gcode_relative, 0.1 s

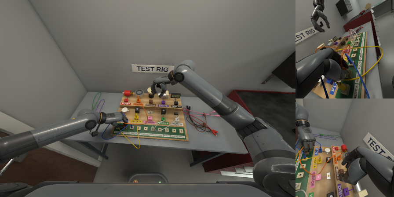R 554 -60 205, -17 13 -98, 63 77 0, 27, tips 17 25 124, 25 68 125, 6 68 124, -13 40 67. L 413 157 57, -3 -25 -97, -51 84 -20, 2, tips 17 -40 123, 25 -60 125, 6 -57 125, -14 -43 57. Base. Head 0 49. Camera 127 0 643, 66 0 -75, 0 -100 0

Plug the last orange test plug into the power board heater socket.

T1 G91 G1 X0.0 Y0.0 Z0.0 A0.0 B0.0 C0.0 S26.9
T2 G91 G1 X-0.2 Y0.5 Z-2.1 A0.1 B-0.3 C0.0 S0.0
